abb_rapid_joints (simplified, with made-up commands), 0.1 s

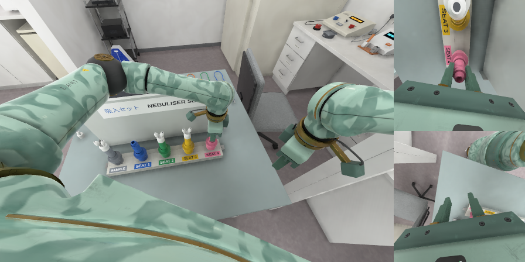R joints 104 40 -108 126 116 -91 52, 352 -142 231, 1 0 -100, -87 50 0, 40. L joints 81 23 -98 95 104 -93 28, 437 77 123, 1 0 -100, 96 27 1, 25. Torso joints 411. Base. Head 20 55. Camera 109 25 617, 54 20 -82, 34 -94 0
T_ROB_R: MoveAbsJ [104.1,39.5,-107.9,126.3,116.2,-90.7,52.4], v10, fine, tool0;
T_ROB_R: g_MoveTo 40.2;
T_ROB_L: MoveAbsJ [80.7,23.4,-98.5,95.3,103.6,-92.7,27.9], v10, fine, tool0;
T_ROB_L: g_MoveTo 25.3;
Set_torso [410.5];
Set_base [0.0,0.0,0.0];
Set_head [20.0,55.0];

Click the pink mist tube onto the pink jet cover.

T_ROB_R: MoveAbsJ [104.1,39.5,-107.8,125.9,116.4,-90.8,52.0], v20, fine, tool0;
T_ROB_L: MoveAbsJ [79.3,23.0,-98.7,94.0,102.3,-91.7,26.9], v80, fine, tool0;
T_ROB_L: g_MoveTo 15.6;
Set_torso [409.6];
Set_base [-0.2,0.1,0.0];
